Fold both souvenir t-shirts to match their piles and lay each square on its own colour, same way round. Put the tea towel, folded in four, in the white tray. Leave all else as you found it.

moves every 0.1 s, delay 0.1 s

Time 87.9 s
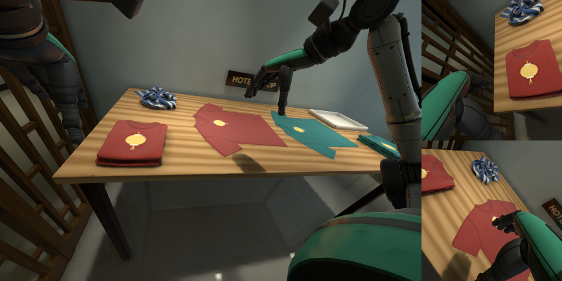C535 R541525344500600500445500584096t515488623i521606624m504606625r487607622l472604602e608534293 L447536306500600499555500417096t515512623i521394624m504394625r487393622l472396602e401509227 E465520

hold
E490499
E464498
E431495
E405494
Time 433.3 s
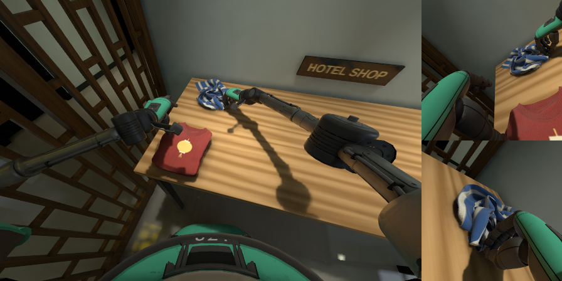C553 R523622405487594531443467575000t516544623i521557625m504554625r487551622l472553609e567559297 L462593348505591541487541410096t516512623i521398625m504394626r487393622l472396602e383559260 E500548

hold
Rm500493497
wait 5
R500498499
R501496499
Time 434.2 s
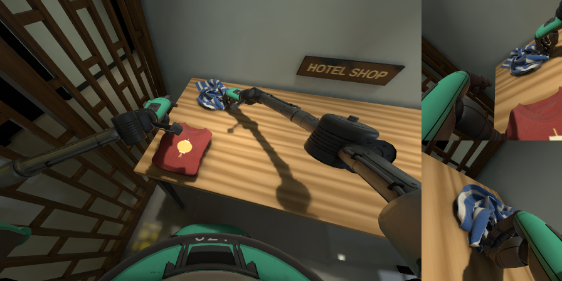C553 R523622405487594531443467575000t515545623i522557625m504554625r487551622l472553609e568559297 L462593348505591541487541410096t516512623i521398625m504394626r487393622l472396602e383559260 E500548

R502493499501500499500
R502491498
R502490498
R501490498
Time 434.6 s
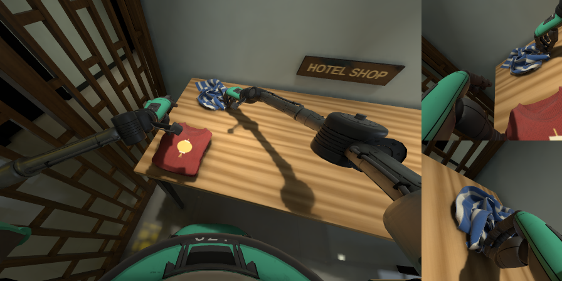C553 R524619404488594532443467575000t515545623i522557625m504554625r487551622l472553609e572557297 L462593348505591541487541410096t516512623i521398625m504394626r487393622l472396602e383559260 E500548

R501492498
R501495498
Re503494501
hold
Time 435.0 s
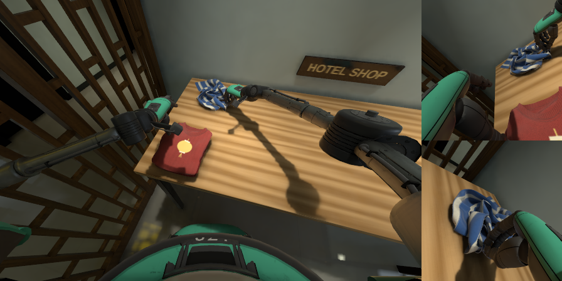C553 R524617404488594532443467575000t515545623i522557625m504554625r487551622l472553609e574555297 L462593348505591541487541410096t516512623i521398625m504394626r487393622l472396602e383559260 E500548

hold
hold
hold
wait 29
R503492496500501500500
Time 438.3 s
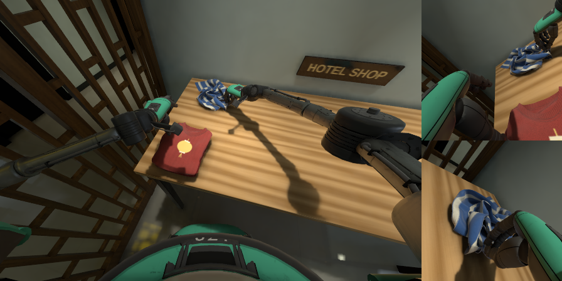C553 R524617404488594532443467575000t515545623i522557625m504554625r487551622l472553609e574554297 L462593348505591541487541410096t516512623i521398625m504394626r487393622l472396602e383559260 E500548

R507484492500502501500
R514476487501504502500
R518473482501505504500
R520472478501505504500
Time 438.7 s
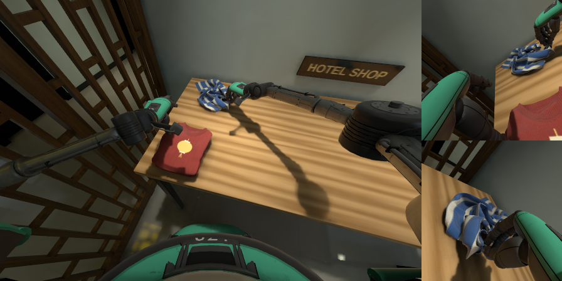C553 R528609400487593533446465577000t515545623i522557625m504554625r487551622l472553609e587545294 L462593348505591541487541410096t516512623i521398625m504394626r487393622l472396602e384559260 E500548

R521474476501505504500
R523475477501506504500
R525477476501506503500
R526477476502506503500
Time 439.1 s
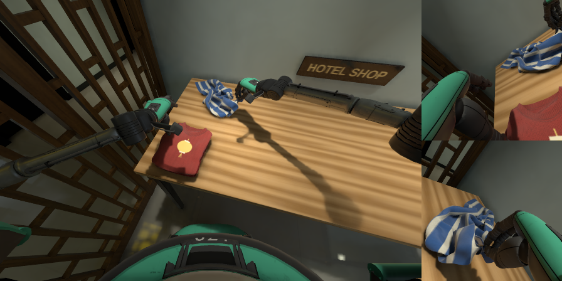C553 R537598390485592537455461580000t515545623i522557625m504554625r487551622l472553609e603544284 L462593348505591541487541410096t516512623i521398625m504394626r487393622l472396602e383559260 E500548

R526479476502507503500
R527481476501507503500
R527482475501506503500
R528484475502506502500
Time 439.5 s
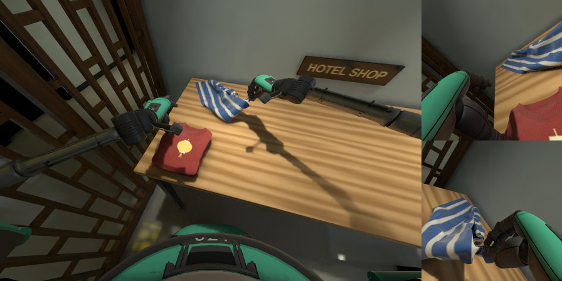C553 R548590380484590541465456583000t515545623i522557625m504554625r487551622l472553609e614543271 L462593348505591541487541410096t516512623i521398625m504394626r487393622l472396602e383559260 E500548

R528486475502506501500
R528487474502506501500
R529487474502506501500
R529488474502506501500
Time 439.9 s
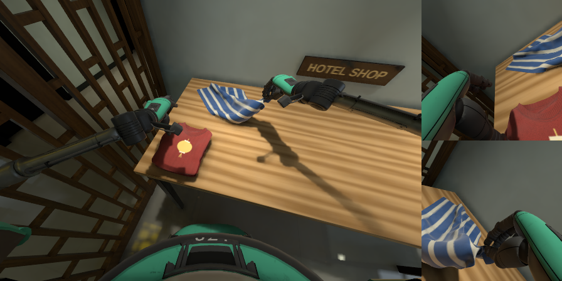C553 R560584369486588545473453584000t515545623i522557625m504554625r487551622l472553609e622540256 L462593348505591541487541410096t516512623i521398625m504394626r487393622l472396602e383559260 E500548

R529489474502506501500
R528490473501506500500
R528491473501506500500
R529491474502505500500
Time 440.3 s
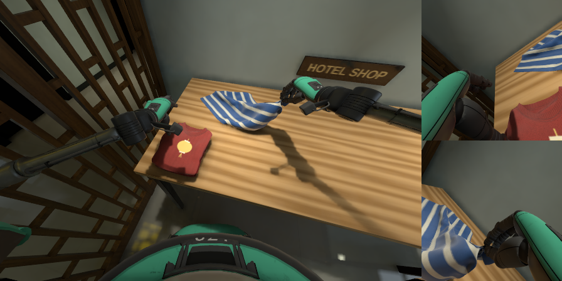C553 R572579358490587549481450585000t515545623i522557625m504554625r487551622l472553609e627533241 L462593348505591541487541410096t516512623i521398625m504394626r487393622l472396602e383559260 E500548

R529492474502505501500
R529493473501505501500
R527495474501505500500
R523497479501504500500
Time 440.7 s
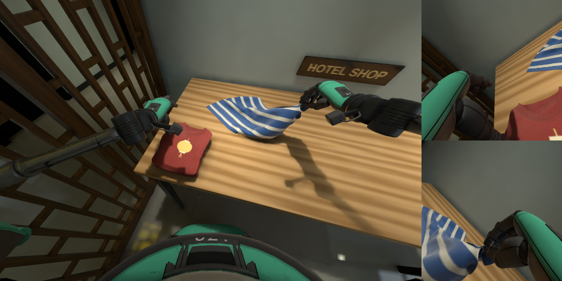C553 R585576347493585552488448584000t515545623i522557625m504554625r487551622l472553609e627524226 L462593348505591541487541410096t516512623i521398625m504394626r487393622l472396602e383559260 E500548

R517498485500503500500e498494478
R509499492
hold
hold
